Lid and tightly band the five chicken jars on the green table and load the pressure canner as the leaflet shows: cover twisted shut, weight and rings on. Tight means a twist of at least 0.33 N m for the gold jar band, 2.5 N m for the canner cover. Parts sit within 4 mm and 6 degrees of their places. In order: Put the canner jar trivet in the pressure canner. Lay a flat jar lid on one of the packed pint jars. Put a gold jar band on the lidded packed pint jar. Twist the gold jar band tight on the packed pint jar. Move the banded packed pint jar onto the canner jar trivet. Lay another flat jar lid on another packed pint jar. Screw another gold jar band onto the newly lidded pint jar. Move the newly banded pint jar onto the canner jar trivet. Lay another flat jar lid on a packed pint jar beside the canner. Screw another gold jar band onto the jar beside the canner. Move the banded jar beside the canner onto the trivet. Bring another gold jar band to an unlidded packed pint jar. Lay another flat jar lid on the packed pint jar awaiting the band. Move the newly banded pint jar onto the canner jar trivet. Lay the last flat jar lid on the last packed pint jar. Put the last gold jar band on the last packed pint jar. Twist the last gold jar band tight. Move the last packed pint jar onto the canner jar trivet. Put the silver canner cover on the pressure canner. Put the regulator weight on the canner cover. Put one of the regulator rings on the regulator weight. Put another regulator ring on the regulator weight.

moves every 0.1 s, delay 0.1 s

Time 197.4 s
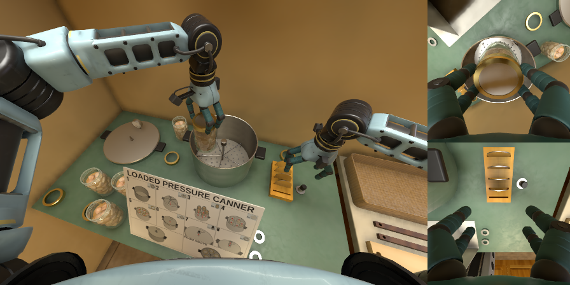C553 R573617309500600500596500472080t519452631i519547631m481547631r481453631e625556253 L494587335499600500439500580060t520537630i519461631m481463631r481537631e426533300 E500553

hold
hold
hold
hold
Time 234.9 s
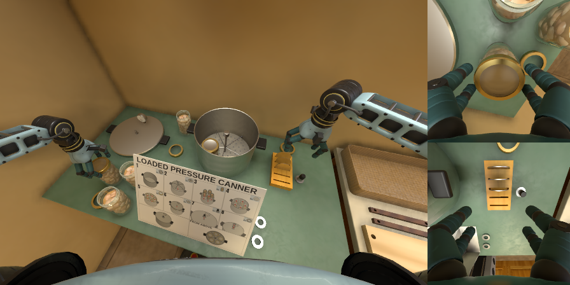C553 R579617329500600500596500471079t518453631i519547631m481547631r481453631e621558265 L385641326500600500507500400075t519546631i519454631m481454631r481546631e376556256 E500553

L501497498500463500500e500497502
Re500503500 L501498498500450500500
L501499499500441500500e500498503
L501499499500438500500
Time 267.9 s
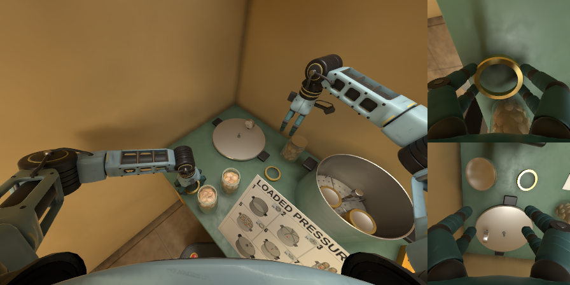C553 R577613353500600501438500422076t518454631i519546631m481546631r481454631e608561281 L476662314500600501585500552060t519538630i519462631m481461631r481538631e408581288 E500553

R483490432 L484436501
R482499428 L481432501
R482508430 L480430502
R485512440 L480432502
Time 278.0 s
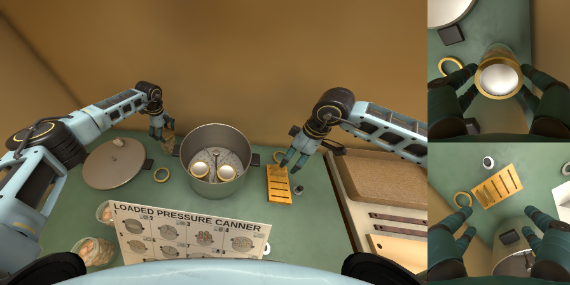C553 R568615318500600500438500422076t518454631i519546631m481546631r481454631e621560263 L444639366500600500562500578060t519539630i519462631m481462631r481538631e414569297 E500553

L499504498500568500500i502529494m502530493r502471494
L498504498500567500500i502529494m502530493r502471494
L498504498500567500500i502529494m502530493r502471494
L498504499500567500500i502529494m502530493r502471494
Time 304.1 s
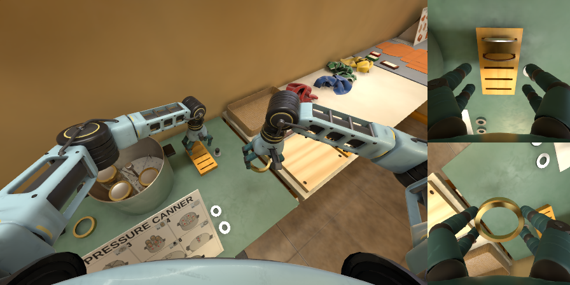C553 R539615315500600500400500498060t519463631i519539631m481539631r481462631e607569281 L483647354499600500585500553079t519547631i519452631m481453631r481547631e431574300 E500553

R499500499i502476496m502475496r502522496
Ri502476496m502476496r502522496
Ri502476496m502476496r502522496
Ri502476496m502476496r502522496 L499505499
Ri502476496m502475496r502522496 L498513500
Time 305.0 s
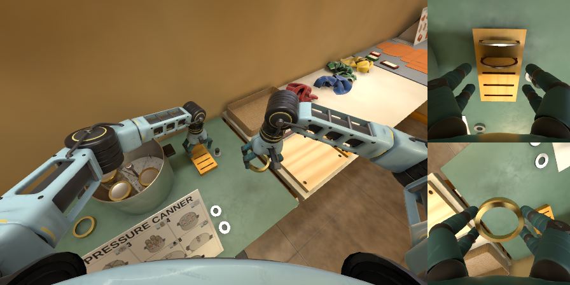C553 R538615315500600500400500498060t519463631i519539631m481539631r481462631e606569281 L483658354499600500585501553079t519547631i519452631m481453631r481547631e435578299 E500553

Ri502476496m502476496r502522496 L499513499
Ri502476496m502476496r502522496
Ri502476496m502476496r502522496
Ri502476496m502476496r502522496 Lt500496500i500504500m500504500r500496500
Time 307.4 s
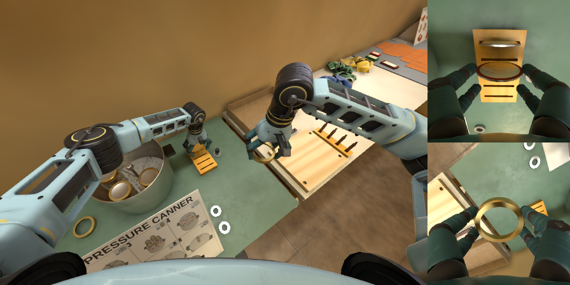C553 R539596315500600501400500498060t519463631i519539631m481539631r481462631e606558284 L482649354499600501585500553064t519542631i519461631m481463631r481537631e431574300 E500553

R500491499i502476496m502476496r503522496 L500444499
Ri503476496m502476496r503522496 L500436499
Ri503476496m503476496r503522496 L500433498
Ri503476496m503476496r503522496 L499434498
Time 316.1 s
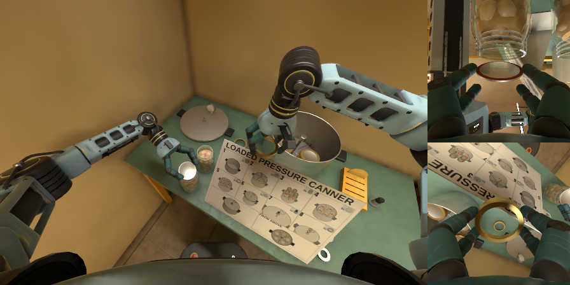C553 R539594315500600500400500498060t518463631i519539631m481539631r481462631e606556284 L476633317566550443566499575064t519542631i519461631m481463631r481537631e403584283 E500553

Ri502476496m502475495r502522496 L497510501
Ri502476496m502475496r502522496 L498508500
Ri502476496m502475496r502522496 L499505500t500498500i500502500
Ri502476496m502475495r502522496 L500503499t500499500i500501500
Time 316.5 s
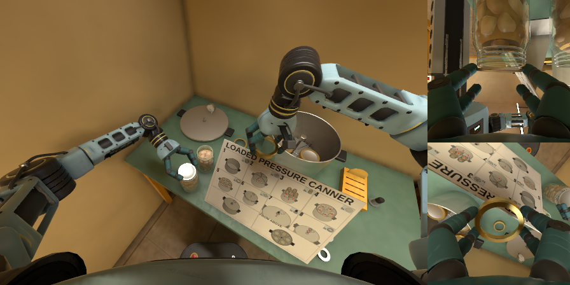C553 R539594315500600500400500498060t518463631i519539631m481539631r481462631e606556284 L475636317566550443566499575064t518542631i519461631m481463631r481537631e404585284 E500553

Ri502476496m502475495r502522496 Lt500502500i500498500m500498500r500502500
Ri502476496m502475495r502522496 Lt500504500i500496500m500496500r500504500
Ri502476496m502475495r502522496 Lt500505500i500493500m500491500r500509500
Ri502476496m502475495r502522496 Lt500505500
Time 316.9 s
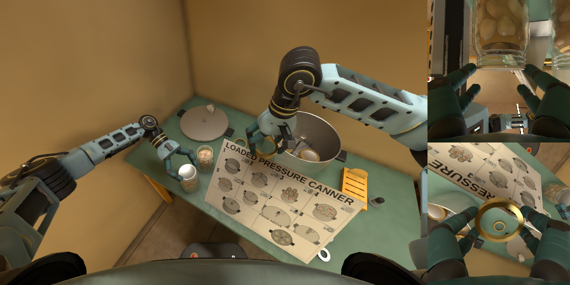C553 R539594315500600500400500498060t518463631i519539631m481539631r481462631e606556284 L475636317565550443566500575074t518547631i519457631m481458631r481543631e405585284 E500553

Ri502476496m502475495r502522496 L500499499t500501500r500505500
Ri502476496m502475495r502522496 Lt500499500
Ri502476496m502475496r502522496 L500497499502500502500
Ri502476496m502475496r502522496 L502493498506500507500
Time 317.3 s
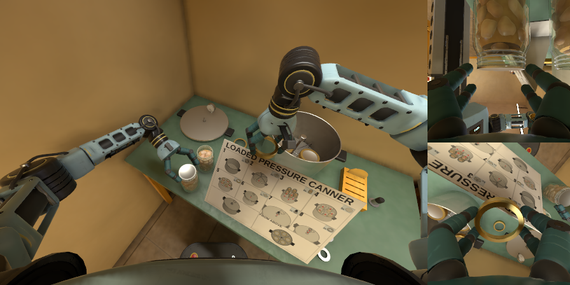C553 R539594315500600500400500498060t518463631i519539631m481539631r481462631e606556284 L475636317565552444566500575076t518547631i519454631m481455631r481546631e404585284 E500553

Ri502476496m502475495r502522496 L503488496512500515500
Ri502476496m502475495r502522496 L505485495519500523500
Ri502476496m502475495r502522496 L506484494524500528500
Ri502476496m502475495r502522496 L506485493527500531500
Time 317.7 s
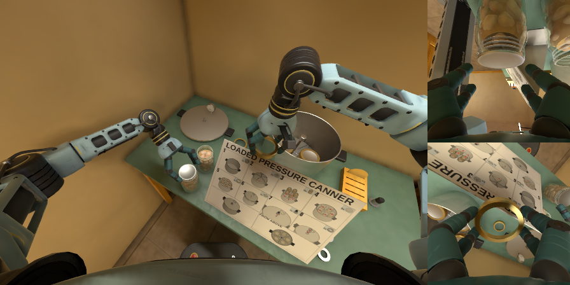C553 R539594315500600500400500498060t518463631i519539631m481539631r481462631e606556284 L476632316550574456566501575076t518547631i519454631m481454631r481546631e399578283 E500553

Ri502476496m502475495r502522496 L507487493528500532500
Ri502476496m502475495r502522496 L507489494529500533500
Ri502476496m502475495r502522496 L506490495527500531500
Ri502476496m502475495r502522496 L505492497523500526500
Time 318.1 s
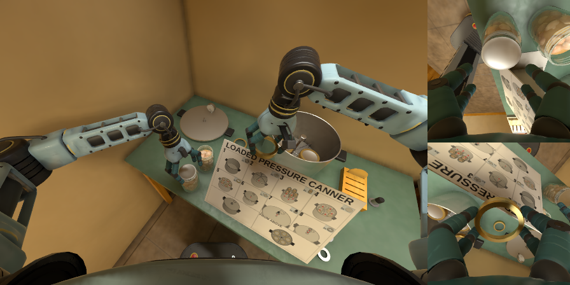C553 R538594315500600500400500498060t518463631i519539631m481539631r481462631e606556284 L478629315512599489566500576076t518547631i519454631m481454631r481546631e400570288 E500553

Ri502476496m502475496r502522496 L503494497516500518500
Ri502476496m502475496r502522496 L502497498509500510500
Ri502476496m502475495r502522496
Ri502476496m502475495r502522496
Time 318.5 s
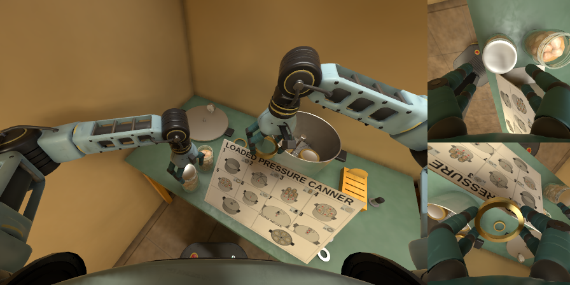C553 R538594315500600500400500498060t518463631i519539631m481539631r481462631e606556284 L478628315500600500565500576076t518547631i519454631m481454631r481546631e405568292 E500553

Ri502476496m502475495r502522496
Ri502476496m502475495r502522496
Ri502476496m502475495r502522496
Ri502476496m502475495r502522496 L499494499
Ri502476496m502475495r502522496 L499487499
Ri502476496m502475495r502522496 L499481499
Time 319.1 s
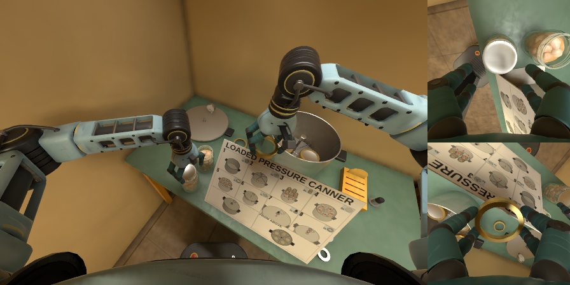C553 R538594315500600500400500498060t518463631i519539631m481539631r481462631e606556284 L478627315500600500566500576076t518547631i519454631m481454631r481546631e405567292 E500553

Ri502476496m502475495r502522496 L500479499
Ri502476496m502475495r502522496 L500484499
Ri502476496m502475495r502522496
Ri502476496m502475495r502522496
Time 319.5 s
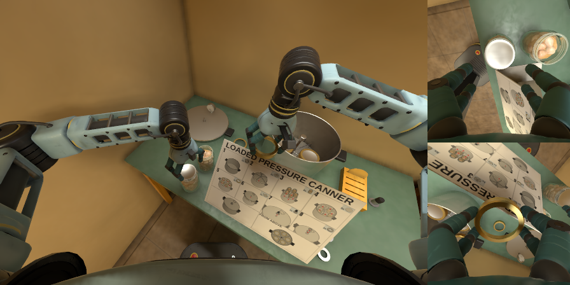C553 R538594315500600500400500498060t518463631i519539631m481539631r481462631e606556284 L478621315500600500565500576076t518547631i519454631m481454631r481546631e405565292 E500553

Ri502476496m502475495r502522496
Ri502476496m502475495r502522496 L500499499
Ri502476496m502475495r502522496
Ri502476496m502475495r502522496
Ri502476496m502475495r502522496
Ri502476496m502475495r502522496 B495498507
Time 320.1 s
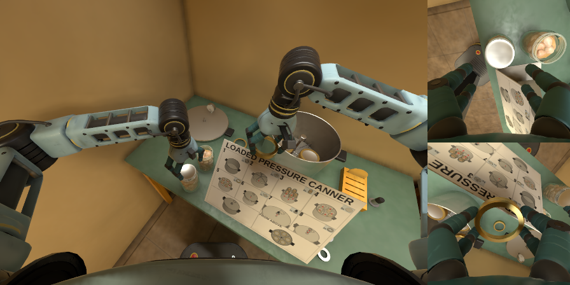C553 R538594315500600500400500498060t518463631i519539631m481539631r481462631e606556284 L478620315500600500566500576076t518547631i519454631m481454631r481546631e405565293 E500553

Ri502476496m502475495r502522496 B486493523
Ri502476496m502475495r502522496 B475487541
Ri502476496m502475495r502522496 B467482554
Ri502476496m502475495r502522496 B462480561
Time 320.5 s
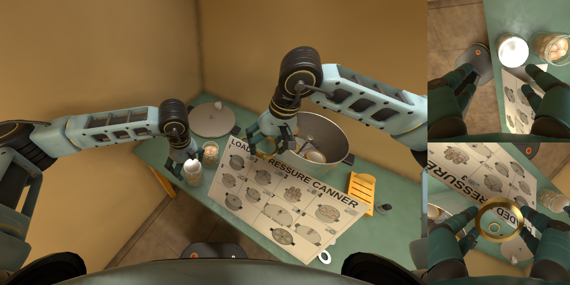C553 R539594314500600500400500497060t518463631i519539631m481539631r481462631e607556283 L478620314500600500566500576076t518547631i519454631m481454631r481546631e405565291 E500553

Ri502476496m502475495r502522496 B461479562
Ri502476496m502475495r502522496 B464481557
Ri502476496m502475495r502522496 B472485546
Ri502476496m502475495r502522496 B482491530
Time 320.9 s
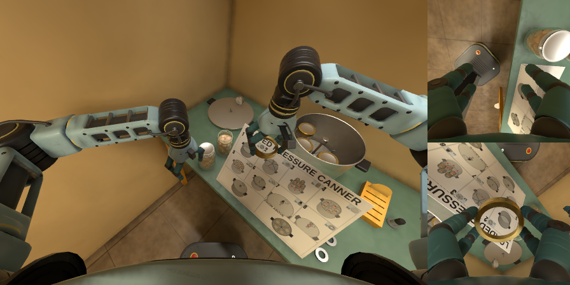C552 R538594316500600500400500497060t518463631i519539631m481539631r481462631e606556286 L478620316500600500566500576076t518547631i519454631m481454631r481546631e405565296 E500553

Ri502476496m502475495r502522496 B493496512
Ri502476496m502475495r502522496
Ri502476496m502475495r502522496
Ri502476496m502475495r502522496
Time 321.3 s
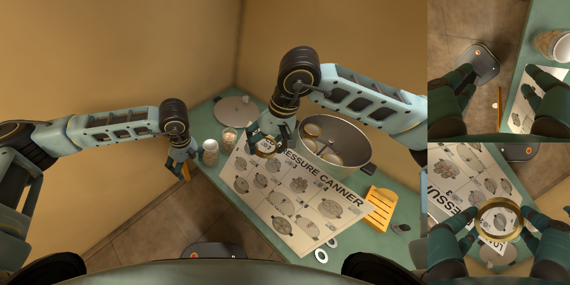C553 R539594315500600500400500498060t518463631i519539631m481539631r481462631e606556284 L478621315500600500566500576076t518547631i519454631m481454631r481546631e405565292 E500553

Ri502476496m502475495r502522496
Ri502476496m502475495r502522496
Ri502476496m502475495r502522496
Ri502476496m502475495r502522496
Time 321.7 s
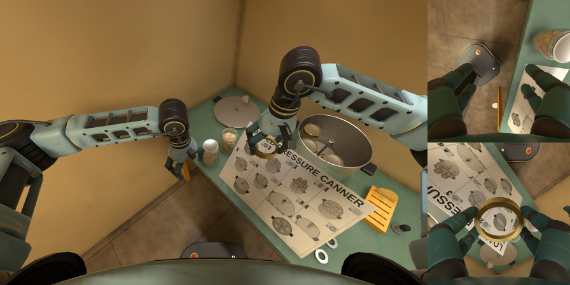C553 R539594315500600500400500498060t518463631i519539631m481539631r481462631e606556285 L478620315500600500566500576076t518547631i519454631m481454631r481546631e405565293 E500553

Ri502476496m502475495r502522496
Ri502476496m502475495r502522496
Ri502476496m502475495r502522496
Ri502476496m502475495r502522496
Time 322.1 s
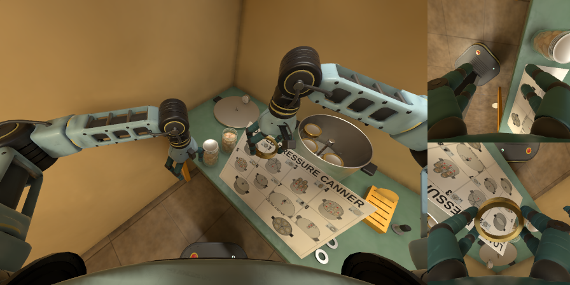C553 R538594315500600500400500498060t518463631i519539631m481539631r481462631e606556284 L478620315500600500566500576076t518547631i519454631m481454631r481546631e405565292 E500553

Ri502476496m502475495r502522496
R498500500500496500500i502476496m502475495r502522496 L495497500
R496501502500490500500i502476496m502475495r502522496 L487493500
R492502505500479500500i502476496m502475495r502522496 L472487501
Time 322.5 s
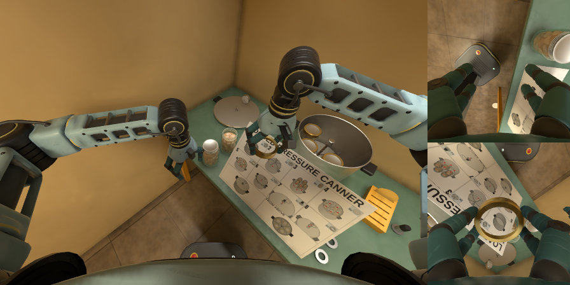C553 R538594316500600500400500490060t518463631i519539631m481539631r481462631e606556285 L475619315500600500566500576076t518547631i519454631m481454631r481546631e403564292 E500553

R488503509500467500500i502476496m502475495r502522496 L455481502
R484503511500456500500i502476496m502475495r502522496 L440480504
R481504513500450500500i502476496m502475495r502522496 L430484505
R480505514501447500500i502476496m502475495r502522496 L427492505
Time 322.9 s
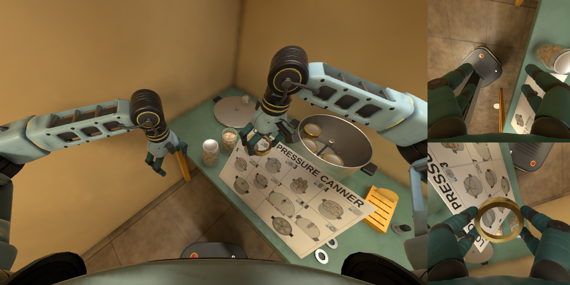C553 R533595320500600499418500442060t518463631i519539631m481539631r481462631e601557289 L455613317501600500566499576076t518547631i519454631m481454631r481546631e390561281 E500553

R480507515501445500500i502476496m502475495r502522496 L428501505
R481508514501445500500i502476496m502475495r502522496 L439506503
R481509514501445500500i502476496m502475495r502522496 L455508502
R482509514501445500500i502476496m502475495r502522496 L473506501
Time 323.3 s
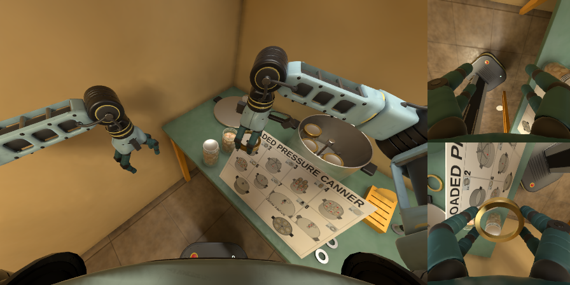C553 R526598326500600500471500404060t518463631i519539631m481539631r481462631e595558293 L436615319501600500566499575076t518547631i519454631m481454631r481546631e380559267 E500553

R482510515501445500500i502476496m502475495r502522496 L487503501
R482512515501445500500i502476496m502475495r502522496 L496501500
R482513515500445501500i502476496m502475495r502522496
R482513514500445501500i502476496m502475495r502522496
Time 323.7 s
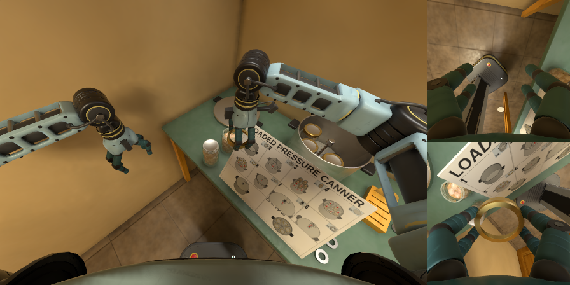C553 R520602331500600500528499404060t518463631i519539631m481539631r481462631e587559297 L433616319501600500566500576076t518547631i519454631m481454631r481546631e379558265 E500553

R482514514501446501500i502476496m502475495r502522496
R481514514501446500500i502476496m502475495r502522496
R481514514501445500500i502476496m502475496r502522496
R481515515501445500500i502476496m502475496r502522496
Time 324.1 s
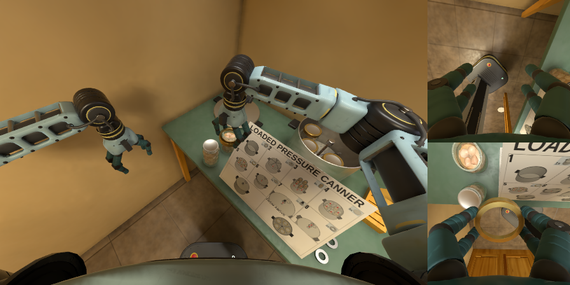C553 R513607336501600499581499441060t518463631i519539631m481539631r481462631e580560300 L434616319500600500566500576076t518547631i519454631m481454631r481546631e379559265 E500553

R482517515501445501500i502476496m502475495r502522496
R482520515501445501500i502476496m501475495r502522496
R482523514501445501500i501476496m501475495r502522496
R482526514501445501500i501476496m501475495r501522496
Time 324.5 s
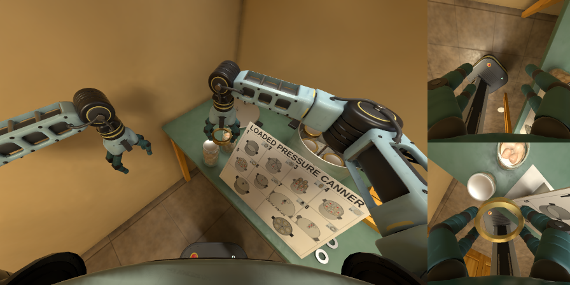C553 R507614342500600499600500503060t518463631i519539631m481539631r481462631e572561301 L434616319500600500566500576076t518547631i519454631m481454631r481546631e379558265 E500553

R482528514501446501500i501476496m501475495r501522496
R482528515501447501500i501476496m501475495r501522496
R483528514501449501500i501476496m501475496r501522496
R486523511501456500500i501476496m501475496r501522496
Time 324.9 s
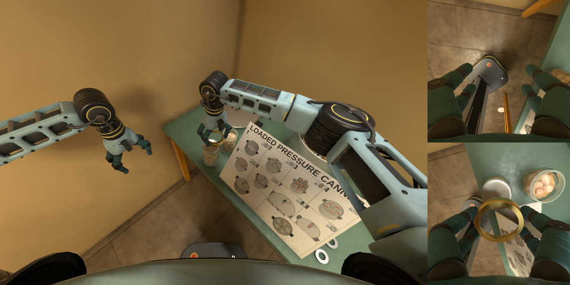C553 R500623347500600499578500562060t518463631i519539631m481539631r481462631e562564302 L434616319500600500566500576076t518547631i519454631m481454631r481546631e380558265 E500553

R490517508501467500500i501476496m501475495r501522496
R494510505501479501500i501476496m501475495r501522496
Ri501476496m501475495r501522496
Ri501476496m501475495r501522496
